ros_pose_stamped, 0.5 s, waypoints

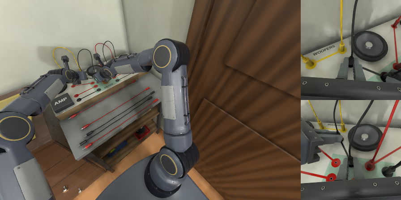R 679 -151 66, 74 25 -63, 31 -95 0, 11. L 750 -85 65, 67 -42 -62, -53 -85 0, 11. Base. Camera 31 -48 546, 50 -39 -77, -62 -79 0
right_pose: {position: {x: 0.6788, y: -0.1505, z: 0.0664}, orientation: {x: -0.890, y: -0.142, z: -0.427, w: 0.070}}
right_gripper: {position: 0.0109}
left_pose: {position: {x: 0.7502, y: -0.0851, z: 0.0654}, orientation: {x: 0.865, y: -0.247, z: 0.419, w: 0.121}}
left_gripper: {position: 0.0109}
base: {forward: 0.0000, left: 0.0000, turn_left: 0.000}

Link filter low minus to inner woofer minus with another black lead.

right_pose: {position: {x: 0.6762, y: -0.1510, z: 0.0464}, orientation: {x: -0.893, y: -0.144, z: -0.421, w: 0.068}}
right_gripper: {position: 0.0000}
left_pose: {position: {x: 0.7473, y: -0.0843, z: 0.0446}, orientation: {x: 0.872, y: -0.249, z: 0.405, w: 0.118}}
left_gripper: {position: 0.0000}
base: {forward: 0.0001, left: -0.0001, turn_left: 0.000}
